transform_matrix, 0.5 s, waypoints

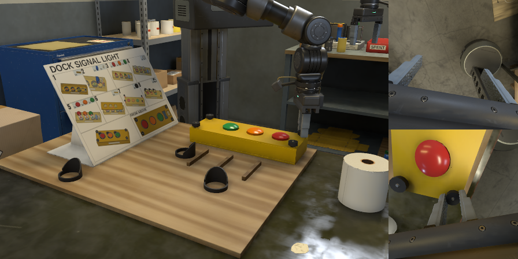R 559 -31 76, 0 0 -100, -88 48 0, 23. L 322 463 283, 0 0 -100, 0 -100 0, 110. Base. Camera 1329 -778 458, -84 42 -34, 45 89 0
right matrix: -0.482 -0.876 0.004 0.559 -0.876 0.482 -0.001 -0.031 -0.001 -0.004 -1.000 0.076; gripper: 0.023
left matrix: 1.000 0.000 -0.001 0.322 0.000 -1.000 -0.001 0.463 -0.001 0.001 -1.000 0.283; gripper: 0.110
base: 0.000 0.000 0.000

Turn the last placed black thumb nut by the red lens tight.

right matrix: -0.986 0.169 0.008 0.559 0.169 0.986 0.001 -0.032 -0.007 0.002 -1.000 0.075; gripper: 0.013
left matrix: 1.000 0.000 0.000 0.321 0.000 -1.000 -0.001 0.463 0.000 0.001 -1.000 0.284
